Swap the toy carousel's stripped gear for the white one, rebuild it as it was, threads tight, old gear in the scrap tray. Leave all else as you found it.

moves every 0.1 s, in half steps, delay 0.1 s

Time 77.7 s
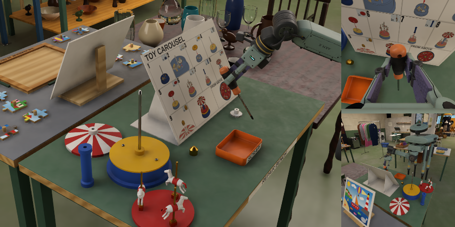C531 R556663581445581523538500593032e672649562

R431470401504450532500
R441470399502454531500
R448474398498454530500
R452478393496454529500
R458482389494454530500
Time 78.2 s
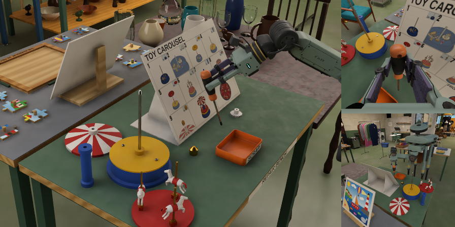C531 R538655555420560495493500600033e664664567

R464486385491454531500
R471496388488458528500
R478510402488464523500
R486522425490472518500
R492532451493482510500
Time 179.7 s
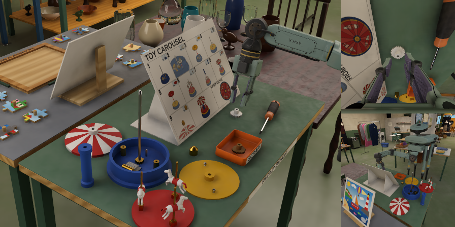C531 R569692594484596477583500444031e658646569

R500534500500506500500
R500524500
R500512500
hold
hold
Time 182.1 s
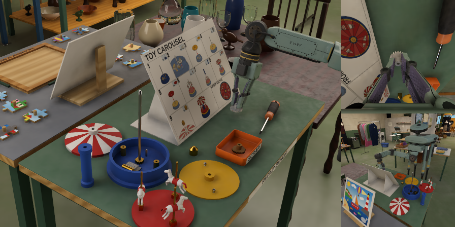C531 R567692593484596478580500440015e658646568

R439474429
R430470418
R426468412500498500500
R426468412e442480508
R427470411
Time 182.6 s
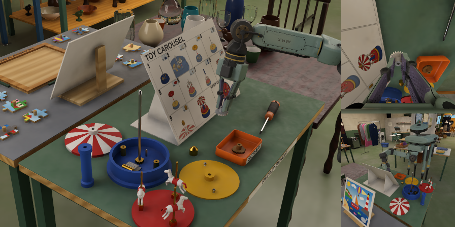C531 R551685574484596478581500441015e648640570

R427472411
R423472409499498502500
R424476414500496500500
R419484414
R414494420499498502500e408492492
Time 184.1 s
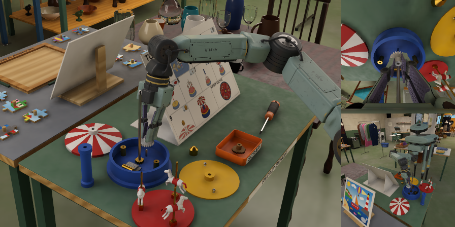C531 R493682523485596477583499444015e589632561

R502514501
hold
hold
hold
R500502500500498500500
R498506499500496500500
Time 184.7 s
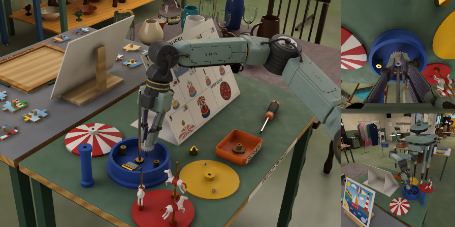C531 R493685524485596477583500444015e589633562

R498508499500496500500
R500510500
R500510500
R499510502
R500510500
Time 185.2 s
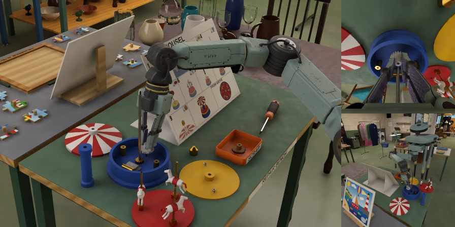C531 R493687523486596477584500446015e589635562

R500510500
R500510500
R500512500
R500512500
R500510500
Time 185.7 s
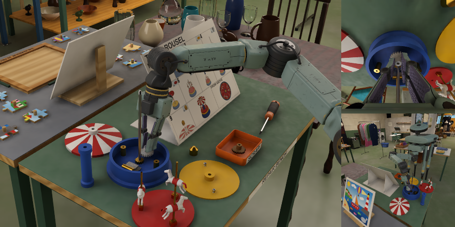C531 R493690523486596477584500446015e589636562

R500510500
R500512500
R500510500
hold
R500500500
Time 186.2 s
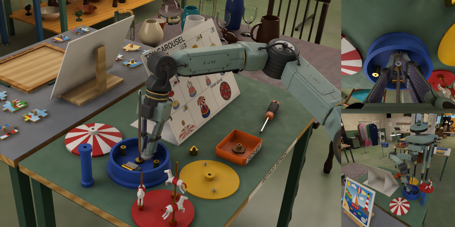C531 R493693524485596477584500446015e588637563

hold
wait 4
R500498500500500500516
hold
hold
hold
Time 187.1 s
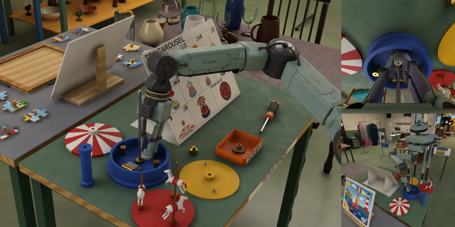C531 R493693524486596477584500446023e589637563

hold
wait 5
R500502500
hold
hold
R500496500
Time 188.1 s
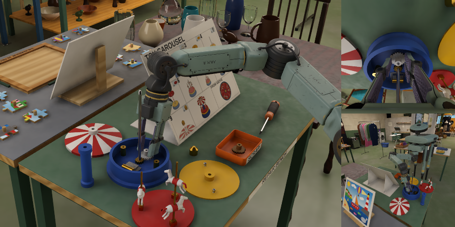C531 R493693524486596477584500446031e588637563

R500478500
R500458500
R500450500
R501454498500498500513
R506464496500492500500
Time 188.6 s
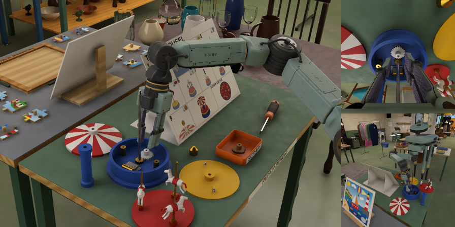C531 R493683523486596477585500447031e589633561

R515480491500482500500
R531492483497466501500
R546498474496452500500
R554502469496442500500
R560504465496436500500
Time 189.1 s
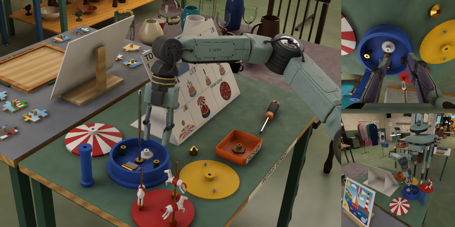C531 R501680519492596472596500473044e591633562

R564506466496436500500
R566506467494436500500
R566508467494438498500e503528508
R570510469495438496500e500528506
R573508470495438496500e500524506
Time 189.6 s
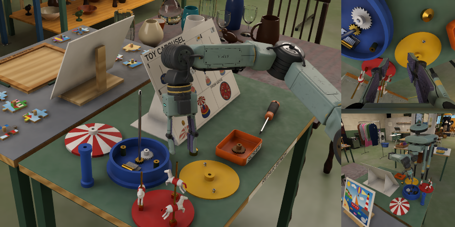C531 R519682509511594468594500533044e593640565

R575508471495438496500e502514505
R576508474495438496500e510490502
R577508476495436496500e512466497
R578508481498436495500e510464496
R573506485498438495500e507468494
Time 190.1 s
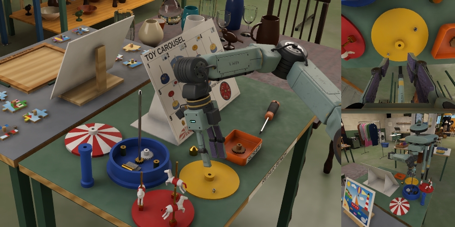C531 R540684502530593477559501581044e595639566

R559504494499438493500e499468491
R544502499499436493500e488478488
R523500503498438495500e479474483
R507498505500438496500e468476478
R494498504502436494500e456486475
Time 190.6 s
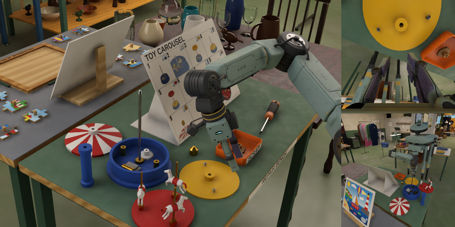C531 R552685501542591498503500600044e594632564

R487500501502438494500e459476470
R480502500502438494500e459476468
R479502498502438496500e461488473
R480502496502438496500e468476469
R479502493502438496500e470474468
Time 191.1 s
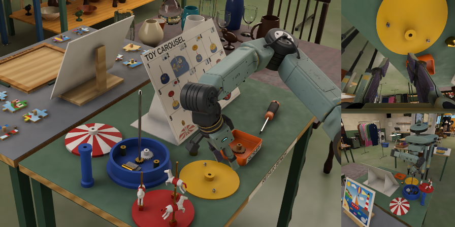C531 R548685502539589524447500585044e583627556

R477502493503436497500
R477504493503436497500
R480506491503436497500
R481506490504438500500e490474476
R479506489504438500500e497466477
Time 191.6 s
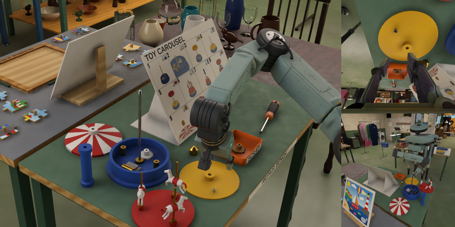C531 R542686499520587546408501539044e575625549

R481504488504440500500
R485506489503452499500
R490504493502466501500
R494502498502482501500
hold
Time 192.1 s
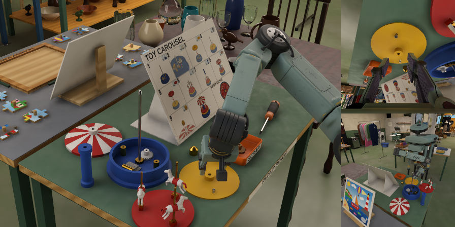C531 R538687497498585553400500496044e574621546

hold
hold
R501516509
R500532520498502499500
R499538523
R500534522
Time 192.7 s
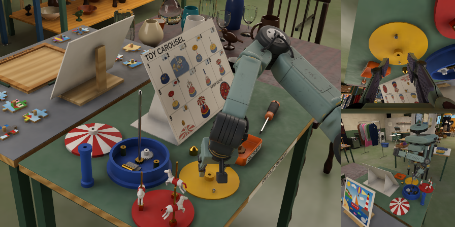C531 R537691499498585553400501496044e575623548

R499528517
R499520513
R500512506
hold
hold
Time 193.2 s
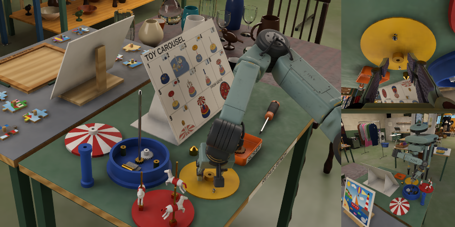C531 R537698503499585552400501496044e576626551

R500500500499500502474
hold
hold
hold
hold
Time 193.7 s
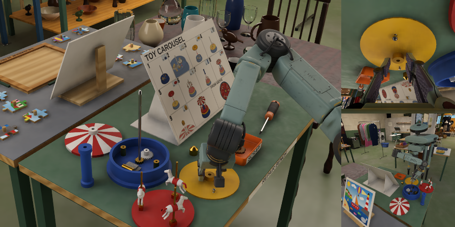C531 R537698503498585552400500496033e577626551

hold
hold
hold
hold
hold
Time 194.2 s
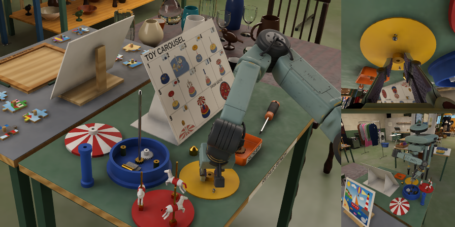C531 R537698503498585552400500496027e577626551

R500480500
R500458500
R499436502501498498500
R498420504501494498500
R497404507500488500500
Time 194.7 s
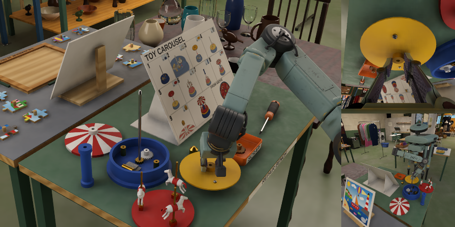C531 R537687503497585552400500494027e579622551

R493394510502482501500e535468504
R488390512503476499500
R481390514503472499500
R472392514500470500500
R463394515500466500500
